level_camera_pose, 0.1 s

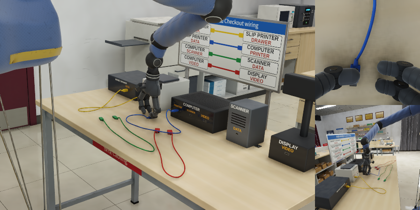R -16 614 1748, -6 99 11, -48 -12 87, 23, tips 0 -23 157, 15 23 160, -15 23 160. Base. Camera 1426, 1 31 95, 100 -4 0
R496654687494599511452488587023t500500500i500500500m500500500 B500500500

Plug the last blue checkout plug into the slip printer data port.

R497655686499600501451499587026t500497502
